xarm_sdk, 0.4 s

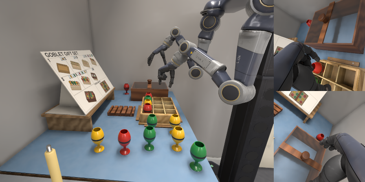R 385 -277 252, 0 0 -100, 100 0 0, 96, tips 15 -12 123, 21 106 124, 4 106 125, -13 107 122, -28 104 102. L 346 -84 156, 12 9 -99, -70 71 -2, 40, tips 15 -9 125, 15 -84 126, 6 -44 74, -10 -40 66, -21 -39 59. Base. Camera 440 719 364, 9 -95 -30, -100 -9 -1
right.set_servo_cartesian([384.8, -277.1, 252.4, -179.8, 0.2, 90.0])
right.set_gripper_position(850)
right.move_thumb(14.9, -12.1, 123.1)
right.move_index(21.1, 105.7, 124.2)
right.move_middle(3.9, 106.3, 125.3)
right.move_ring(-12.6, 106.7, 121.6)
right.move_little(-28.2, 104.4, 102.2)
left.set_servo_cartesian([345.9, -84.4, 156.0, -178.8, 8.7, -135.0])
left.set_gripper_position(354)
left.move_thumb(15.1, -9.0, 124.7)
left.move_index(14.8, -84.4, 125.5)
left.move_middle(6.4, -43.6, 74.0)
left.move_ring(-10.2, -40.1, 65.9)
left.move_little(-21.3, -39.2, 59.1)
base.move(0.0, 0.0, 0.0)

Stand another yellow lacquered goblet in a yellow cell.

right.set_servo_cartesian([383.0, -276.9, 253.2, -179.9, 0.2, 90.0])
right.move_thumb(14.9, -12.0, 123.1)
left.set_servo_cartesian([340.0, -8.0, 161.0, -178.8, 8.7, -130.7])
left.set_gripper_position(356)
left.move_index(14.8, -84.6, 125.5)
left.move_middle(5.7, -43.6, 73.8)
left.move_ring(-10.2, -40.5, 65.6)
left.move_little(-21.0, -39.1, 59.2)
base.move(-0.1, 0.0, 0.0)
